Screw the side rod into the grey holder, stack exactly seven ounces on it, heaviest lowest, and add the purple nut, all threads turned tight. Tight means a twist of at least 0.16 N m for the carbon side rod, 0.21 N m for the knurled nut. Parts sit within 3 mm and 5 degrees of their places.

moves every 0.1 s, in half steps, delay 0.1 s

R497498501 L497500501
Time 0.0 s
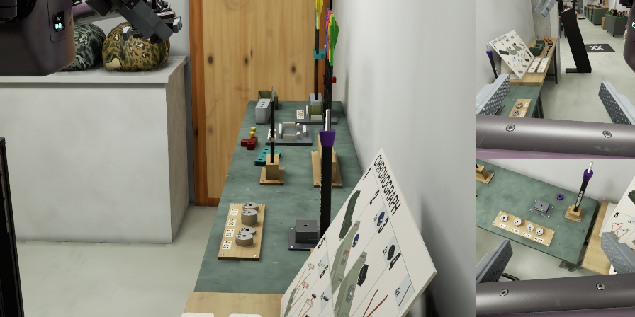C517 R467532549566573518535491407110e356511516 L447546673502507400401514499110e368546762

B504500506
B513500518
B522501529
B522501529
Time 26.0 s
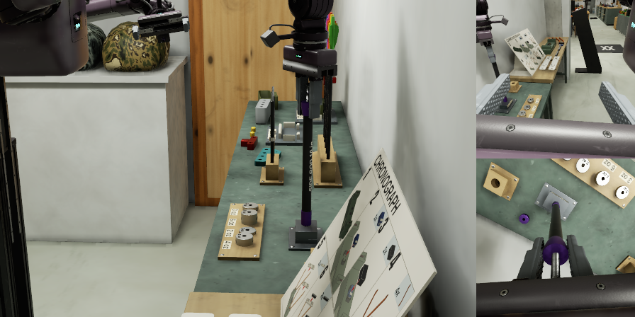C517 R533576584500600500457500590027e463493561 L453546679510507401401514491110e366546761

R495500497500610500500
R495500497500610500500
R495500497500602500500e506516502
R495498497500564500500
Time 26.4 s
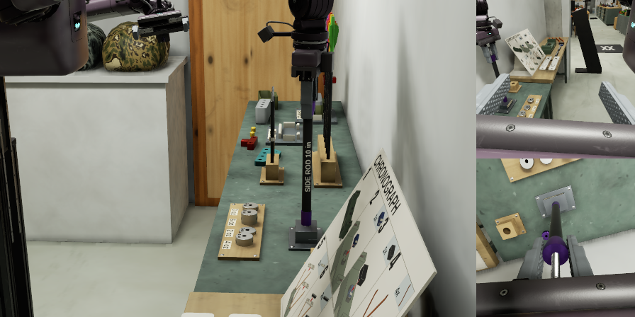C517 R533576584500600500537500593027e463495560 L453546679510507401401514491110e366546761

hold
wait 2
R497498498500500500510
hold
hold
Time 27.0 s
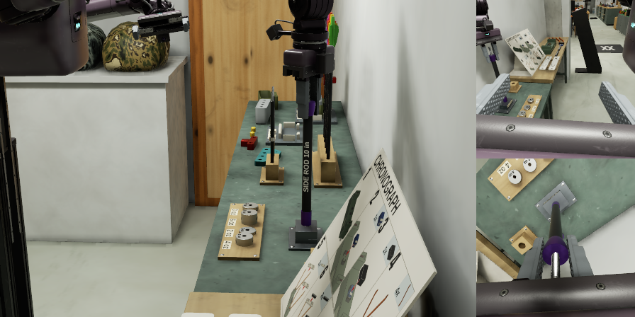C517 R533576584500600500562500578027e463495560 L453546679510507401401514491110e366546761

hold
hold
hold
R496500500500474500500
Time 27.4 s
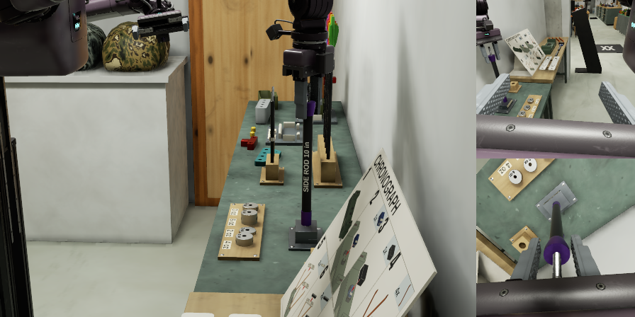C517 R533576584500600500562500578037e463495560 L453546679510507401401514491110e366546761

R496500500500430500500
R497498498500402500500
R498498499500392500500e499480516
R498498499502390501500
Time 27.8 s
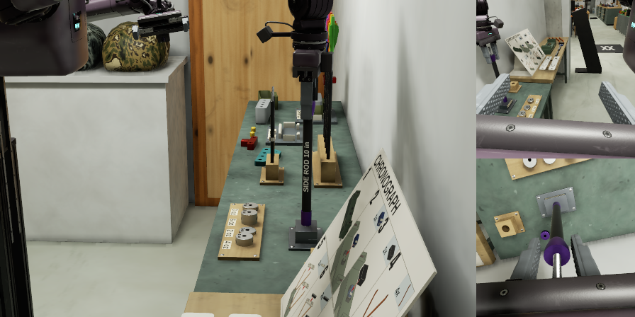C517 R533576584500600500512500599037e463494560 L453546679510507401401514491110e366546761

R496500500502390501500
R497500498500392500500
R497498498500392500500
R497498498501392498500e500492507
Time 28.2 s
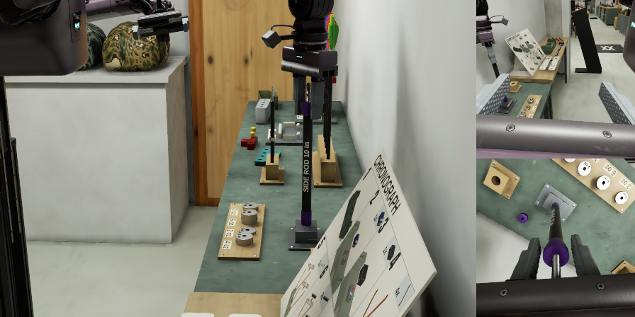C517 R533576584499600500435500576037e462489563 L453546679510507401401514491110e366546762

R497500498501390498500e501498503
R498498496500390500500e502504504
R498498499500392500500e504506505
R498500499500392500500e505508503
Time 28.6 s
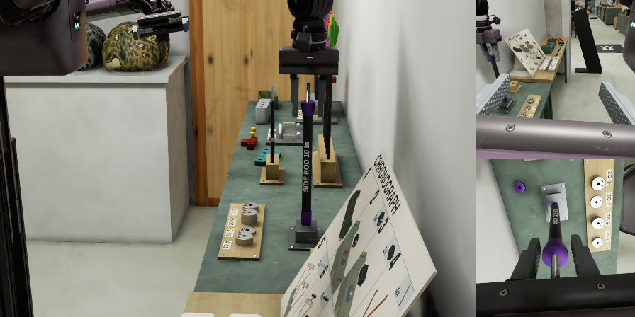C517 R533576584500600500400500503037e462488563 L453546679510507401401514491110e366546762

R497500498500390500500
R497498498500390500500e501500506
R497498501500390500500
R497500498502392501500e502502504
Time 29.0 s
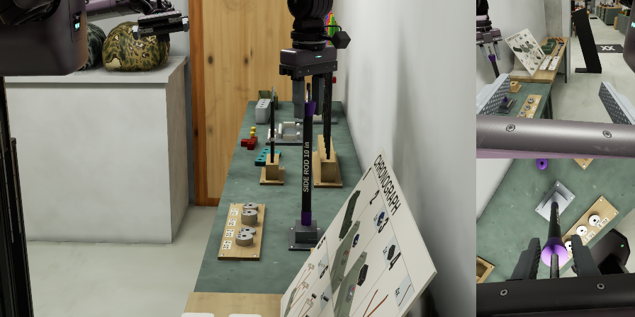C517 R533576584500600499431500428037e462488563 L453546679510507401401514491110e366546762

R497498498502392501500e504508500
R497500498500392500500e503508499
R498500499501390498500e502502504
R498498499503390499500e502502504
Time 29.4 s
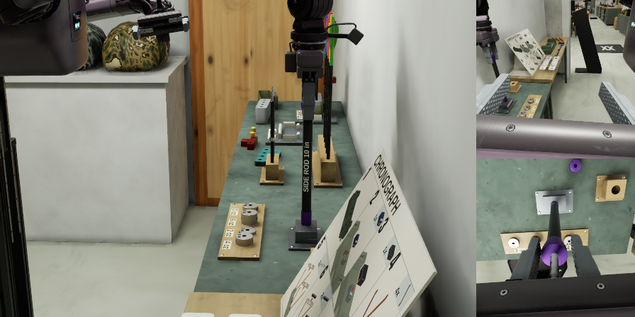C517 R533577584500600500506500400037e462488563 L453546679510507401401514491110e366545762

R497496498500390500500e504504505
R497498498500392500500e504506505
R497500501500390500500e504506505
R498500499500390500500
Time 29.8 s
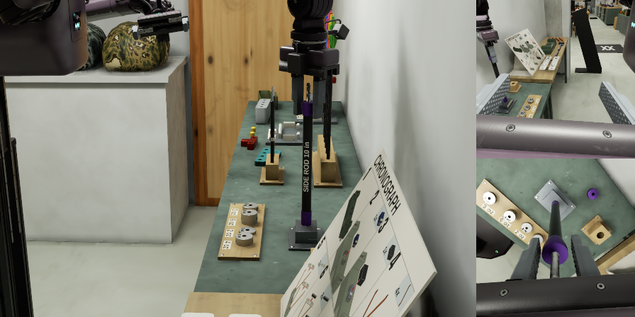C517 R533576584500600500578500437037e462488563 L453546679510507401401514491110e366546761

R497498498500392500500e503502507
R497498498502392501500
R497500498502390501500
R497498498500416500500
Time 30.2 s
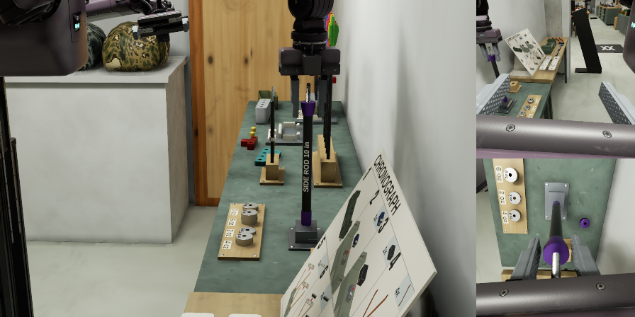C517 R533576584500600500599500515037e461487563 L453546679510507401401514491110e366546761

R497498498500460500500
hold
hold
R497500498500500500463
hold
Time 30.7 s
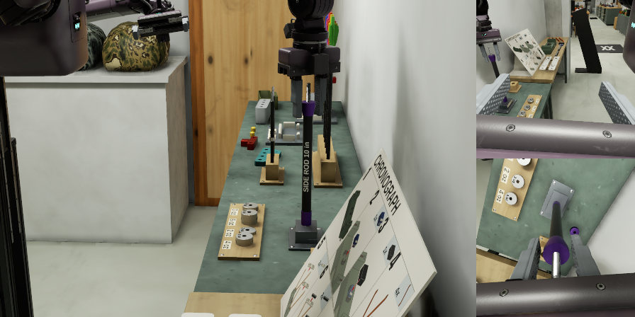C517 R533576584499600500591500542037e461485565 L453546679510507401401514491110e366546761

hold
hold
hold
hold
hold
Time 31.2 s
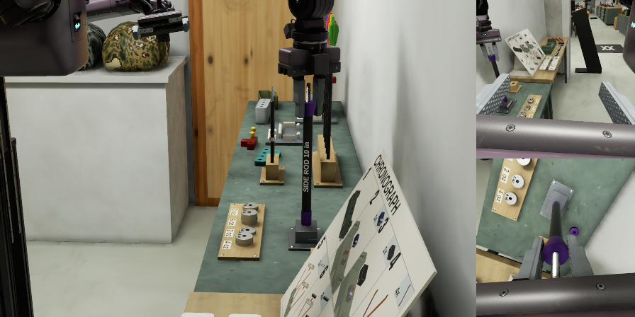C517 R533576584500600500591500543027e461485565 L453546679510507401401514491110e366546761

hold
R497500498500526500500
R497500498500570500500
R497500498500600500500
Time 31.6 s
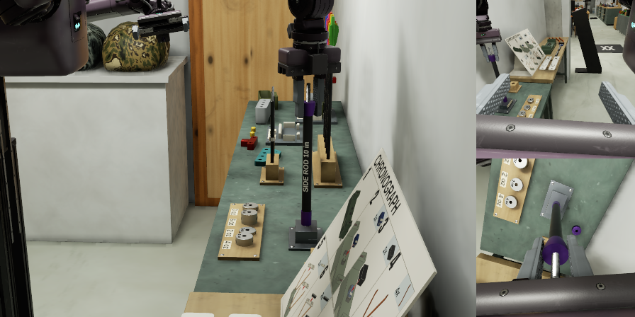C517 R533576584500600500596500528027e461485565 L453546679510507401401514491110e366546761

R497500498500608500500
R497500498500608500500
R497500498501608498500
R497500498501610498500
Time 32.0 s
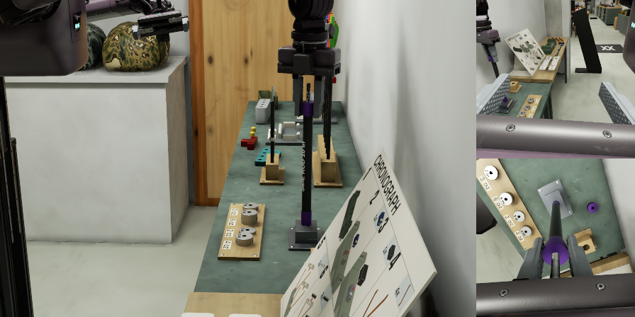C517 R533576584500600500586500450027e462490562 L453546679510507401401514491110e366546761

R497500498500610500500e504510500
R497500498498610499500
R497500498498608499500e505502508
R498500496500608500500e504498509
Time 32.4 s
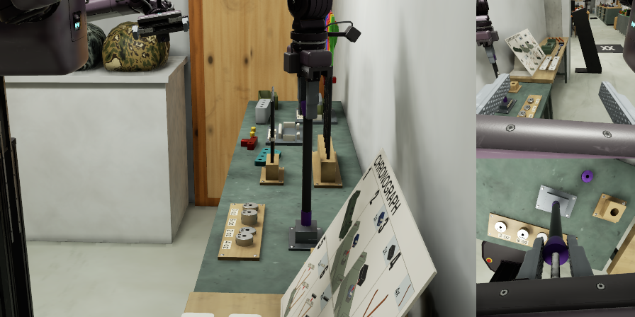C517 R533576584500600500521500402027e463493560 L453546679510507401401514491110e366545762

R498500496498608499500 L497498498
R498500496498610499500e505504508
R498500496500610500500e503496511
R498500496499610502500
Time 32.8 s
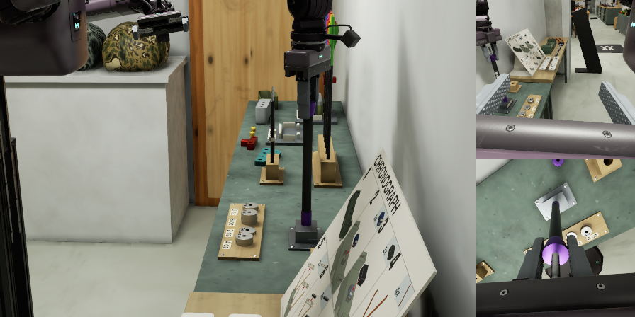C517 R533576584500600500442500419027e463493560 L453546679510507401401514491110e366546762

R498500496499610502500e504502509
R496500495500610500500e504494509
R496500495499608502500
R496500495499608502500e505504510
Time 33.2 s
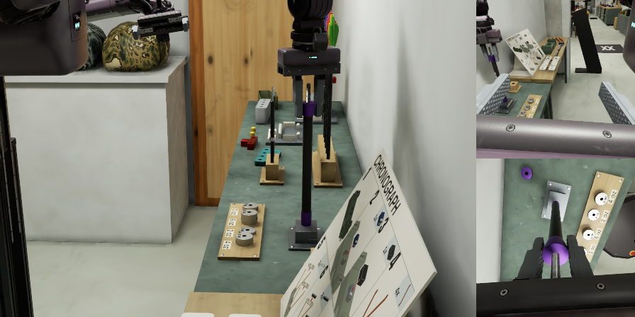C517 R533577584500600500401500488027e463492560 L453546679510507401401514491110e366546762

R496500495500610500500e504496509
R496498495499610502500e504500512
R495498497499610502500e504502509
R495498497500608500500e504504505
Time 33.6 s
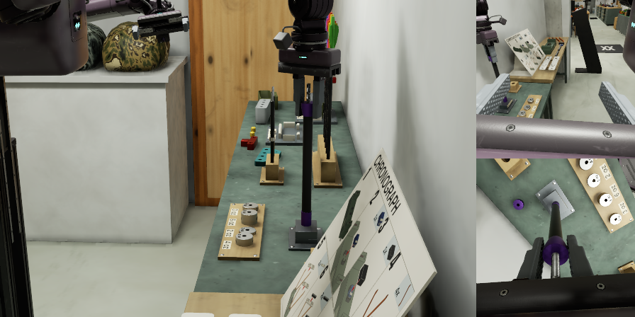C517 R533577584500600500424500565027e463493561 L453546679510507401401514491110e366546762

R495500497500608500500e504506505
R495500497500610500500e503502507
R495500497500610500500e502504504
R495500497500610500500
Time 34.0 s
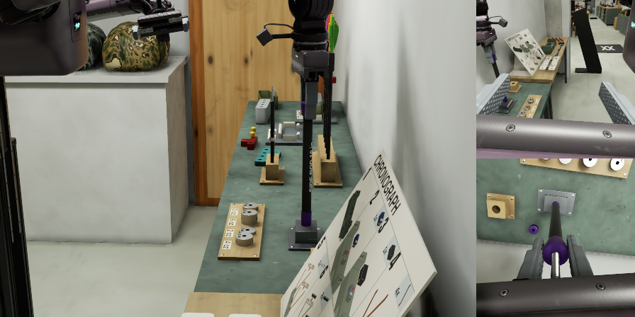C517 R533577584500600500497500600027e463493561 L453546679510507401401514491110e366546761

R495500497500608500500
R495500497500584500500
R495498497500542500500
hold
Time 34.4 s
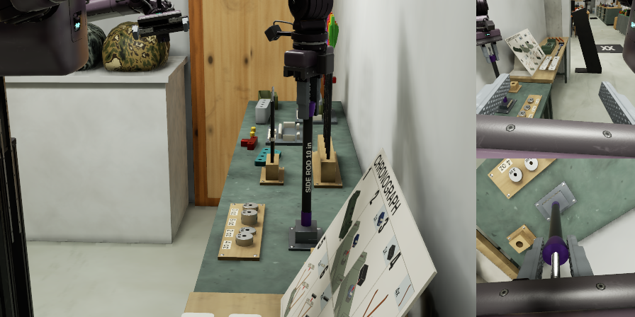C517 R533577584500600500561500579027e463496559 L453546679510507401401514491110e366546761

hold
R495498497500498500510
hold
hold
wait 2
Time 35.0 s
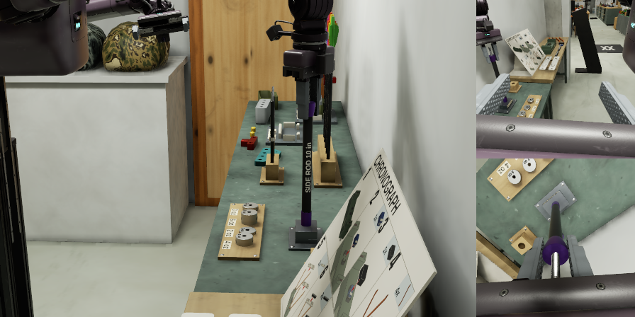C517 R533577584500600500562500578032e463497559 L453546679510507401401514491110e366546761

R497500501
R499500502500492500500e503492514
R497500501500454500500
R497498501500412500500
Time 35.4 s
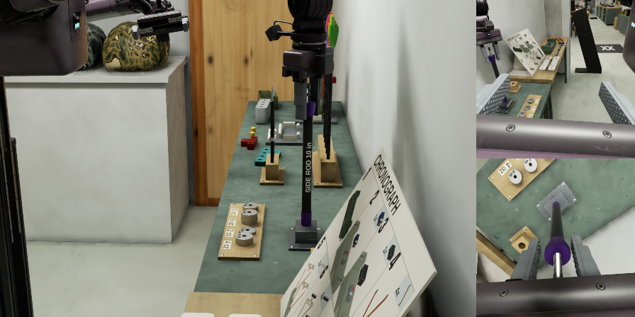C517 R533577584500600500560500580037e463496560 L453546679510507401401514491110e366546761

R497498498500394500500
R497498498500392500500
R497498498500392500500e499478516
R497500498500392500500
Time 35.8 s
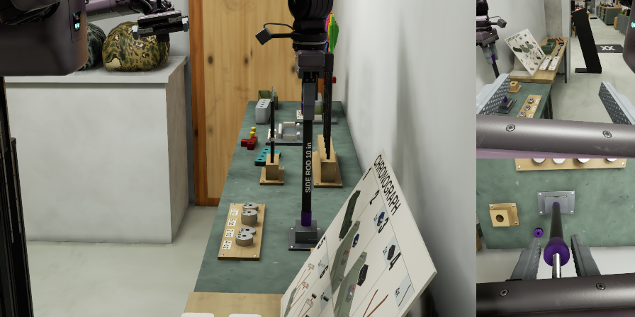C517 R533577584500600500491500600037e463492561 L453546679510507401401514491110e366546761

R498498499502390501500
R498498499502390501500
R498498499501392498500e501498506
R497500498501392498500e503508499
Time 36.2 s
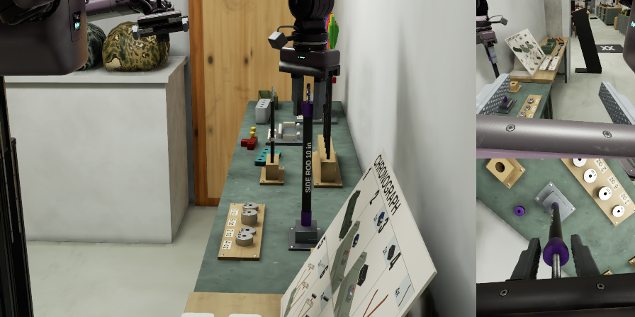C517 R533577584499600500420499560037e462488563 L453546679510507401401514491110e366545761

R495500497500392500500e503506502
R497498498500390500500e504504505
R498498499500390500500
R498500499500392500500e501500506
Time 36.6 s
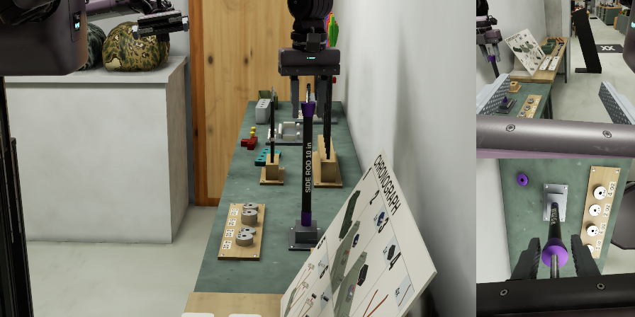C517 R533577584500600500402500482037e462488563 L453546679510507401401514491110e366546761

R497498501501392498500e502502501
R497498498500392500500e502506501
R498498496500390500500e503506502
R497500498502390501500e502504504
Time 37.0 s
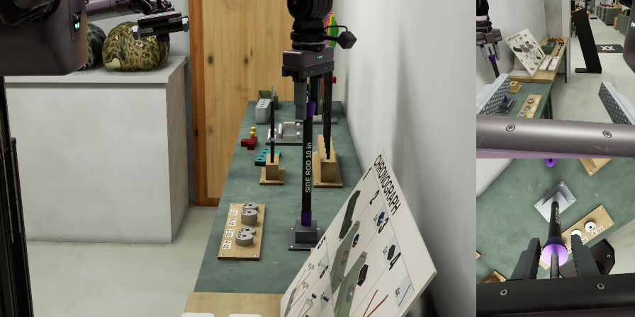C517 R533577584500600499446500416037e462488563 L453546679510507401401514491110e366546761

R497500498502392501500e502504504
R497498501500392500500e502504504
R497498501501390498500e503504502
R496500500500390500500e502502504
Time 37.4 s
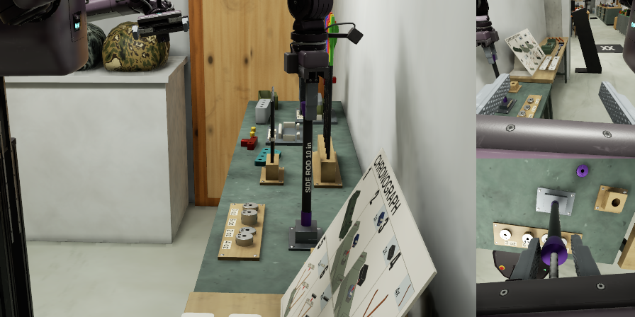C517 R533577584500600500526500403037e462488563 L453546679510507401401514491110e366546761

R497500498500392500500e503502507
R498498499500392500500e504506505
R498498499502392501500e504506505
R497498498502390501500
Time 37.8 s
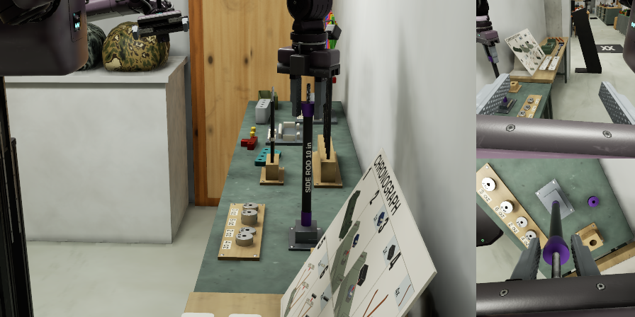C517 R532577584500600500589500454037e462488562 L453546679510507401401514491110e366546761

R497500498500390500500
R497498498501398498500
R497498498500438500500
R497498498500478500500
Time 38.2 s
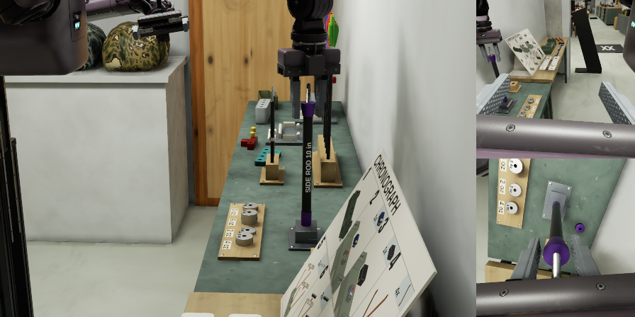C517 R532577584500600500595500532037e461485564 L453546679510507401401514491110e366545762

hold
R499500497500502500463
hold
hold
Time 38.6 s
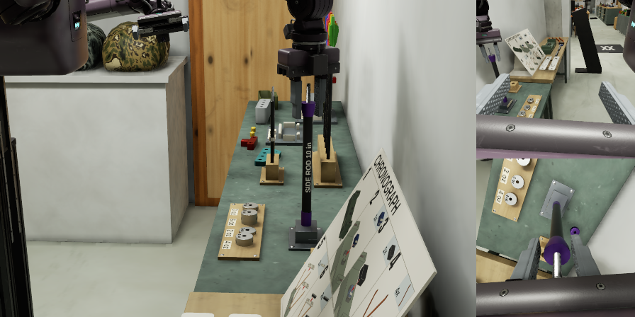C517 R533577584500600500591500541037e461484565 L453546679510507401401514491110e366545762

hold
hold
hold
R496498500500506500500
R496498500500546500500
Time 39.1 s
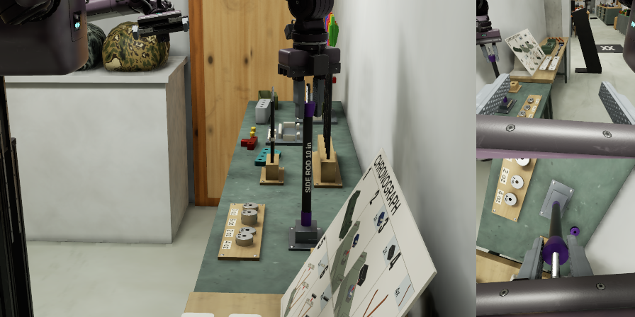C517 R533577584500600500591500541027e461484565 L453546679510507401401514491110e366545761

R496498500500588500500
R496498500500606500500
R497498498501608498500
R497498498501608498500
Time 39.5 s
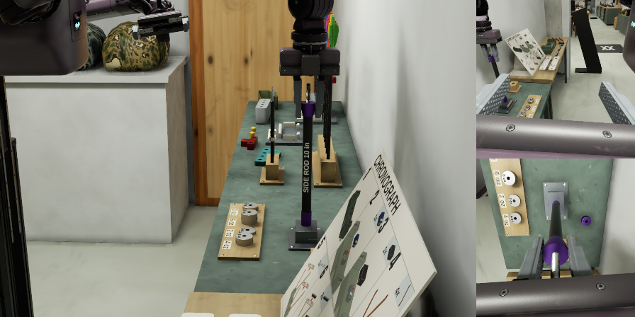C517 R533577584500600500599500487027e462488563 L453546679510507401401514491110e366545761

R497498498500610500500
R497498498500610500500
R497498498498608499500e504514500
R498498499498608499500e504502509
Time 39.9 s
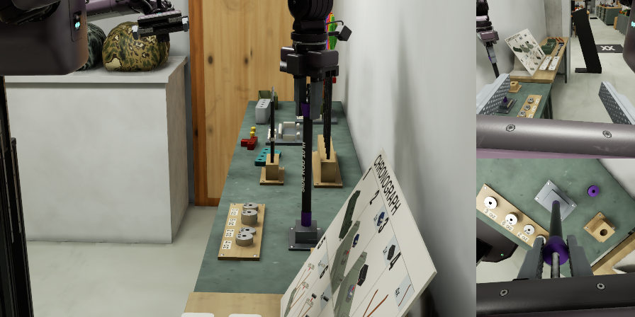C517 R532577584500600500558500418027e463493560 L453546679510507401401514491110e366545761

R498498499498610499500e502500508
R497498498498610499500e503502507
R498498496498610499500e503498507
R498498496498610499500e505500508
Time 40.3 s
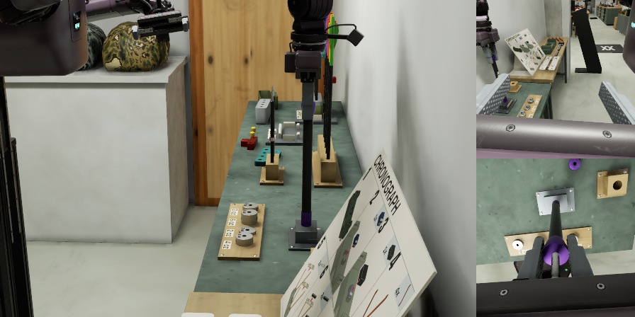C517 R532577584500600501479501402027e463493560 L453546679510507401401514491110e366546761

R498498496497608501500e504502509
R496498495497610501500e504500512
R496498495497610501500
R496498495499610502500e505504510
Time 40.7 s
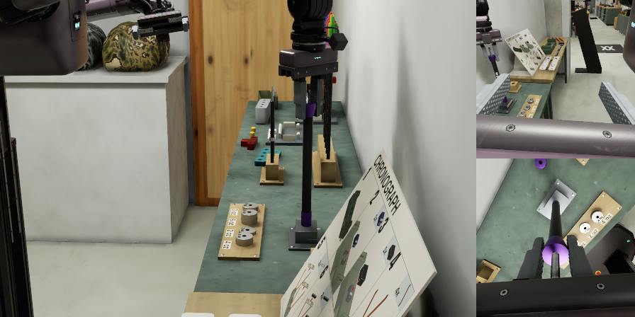C517 R533577584501600500414501450027e462493560 L453546679510507401401514491110e366546761

R496498495499610502500e503496514
R496498495499610502500e504500512
R496498495499610502500e504500512
R495498497499608502500
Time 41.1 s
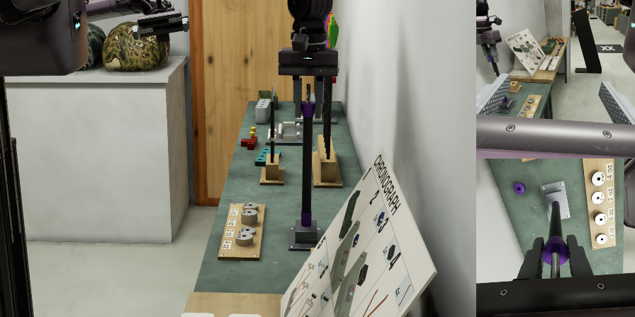C517 R533577584501600500405501530027e463493560 L453546679510507401401514491110e366546761

R493498496499608502500e505506508
R493498496500610500500e503500507
R495498497500610500500e503502507
R495498497500610500500e503502507
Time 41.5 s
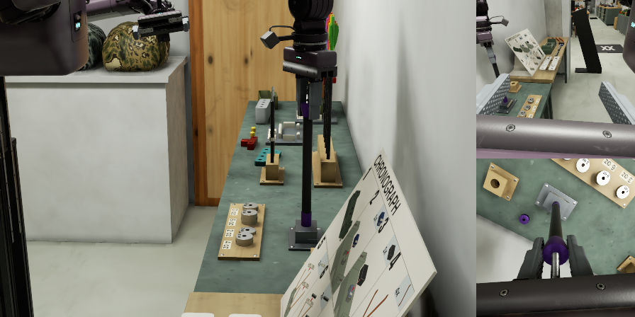C517 R533577584500600500458500591027e463493560 L453546679510507401401514491110e366546761

R495498497500610500500
R494498498500608500500e504516500
R494498498500602500500
R494498498500564500500
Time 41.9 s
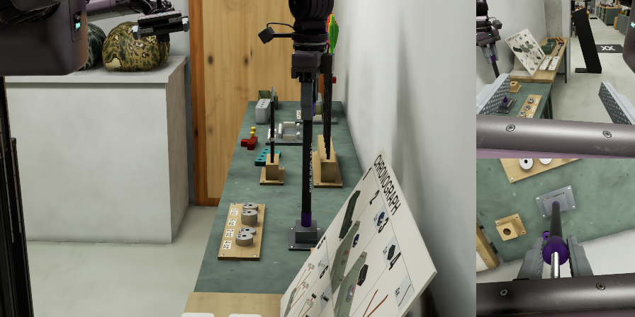C517 R533577584500600500538500592027e463495560 L453546679510507401401514491110e366546761

hold
hold
R494498498500500500500
hold
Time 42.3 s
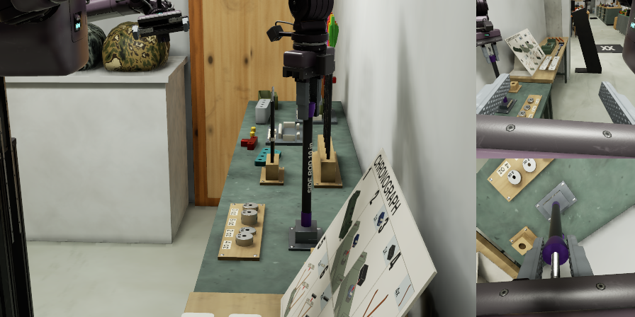C517 R533577584500600500563500578027e463496559 L453546679510507401401514491110e366546761

hold
R494498498500498500510
hold
hold
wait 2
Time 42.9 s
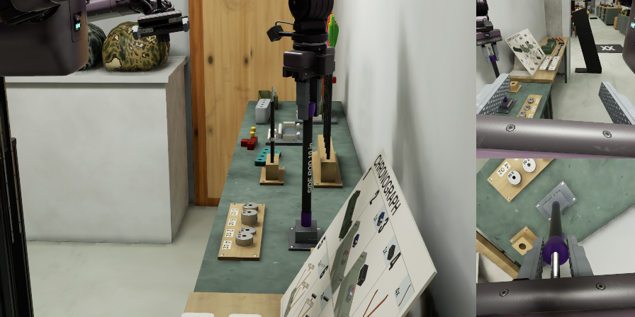C517 R533577584500600500563500577032e463496559 L453546679510507401401514491110e366546761

hold
R500500500500492500500
R498500499500454500500
R497500498500412500500e500484512
